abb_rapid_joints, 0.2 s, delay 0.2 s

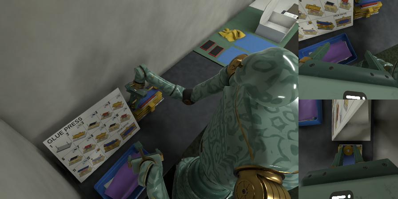R joints 35 2 8 83 159 133 -120, 541 -206 112, 16 47 -87, 95 -32 0, 29. L joints 28 36 -28 130 92 -104 24, 401 109 213, 27 -57 -78, -90 -44 1, 110. Torso joints 382. Base. Camera 315 383 992, 13 -59 -80, -98 -21 0
T_ROB_R: MoveAbsJ [35.4,2.4,8.4,82.5,158.7,133.2,-119.7], vmax, fine, tool0;
T_ROB_R: g_MoveTo 28.6;
T_ROB_L: MoveAbsJ [27.6,35.5,-27.5,130.4,91.6,-103.5,23.7], vmax, fine, tool0;
T_ROB_L: g_MoveTo 110.0;
Set_torso [382.1];
Set_base [0.0,0.0,0.0];

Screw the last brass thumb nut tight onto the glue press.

T_ROB_R: MoveAbsJ [31.4,-4.5,13.4,91.0,151.4,128.2,-106.1], vmax, fine, tool0;
T_ROB_R: g_MoveTo 16.0;
